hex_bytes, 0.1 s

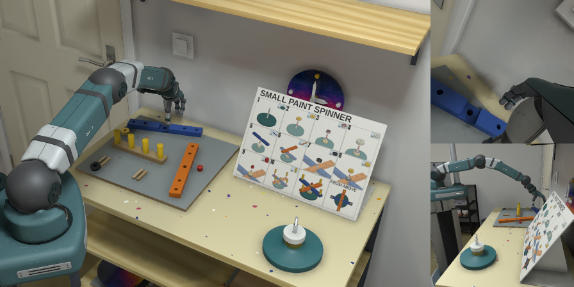R -126 1048 1657, -2 100 0, 37 1 93, 67, tips 15 6 124, 21 87 125, 4 87 126. Camera 1135, 1 57 82, 100 -2 0

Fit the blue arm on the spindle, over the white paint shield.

82882385D8008008004E3800800800800800800800800800
